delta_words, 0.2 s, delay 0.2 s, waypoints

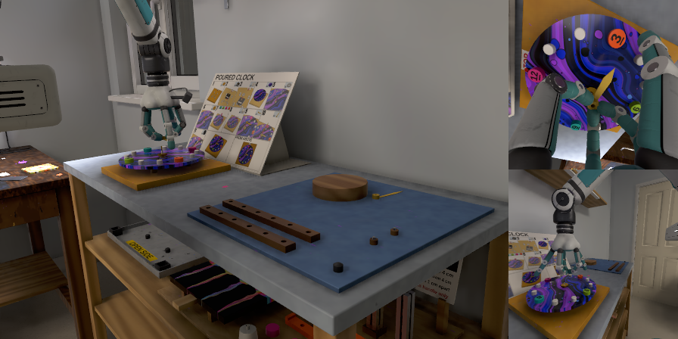R -262 198 1174, 0 100 0, -99 0 -10, 11, tips 0 -13 132, 89 -29 145, 8 11 132, -8 11 132, -100 -33 140. Base. Camera 295, -1 24 97, 100 4 0

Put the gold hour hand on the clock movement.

R left 10 down 10 away 10 ccw 1 close 11t500502498i501500500m499498498r502498498l500500500 B501500500
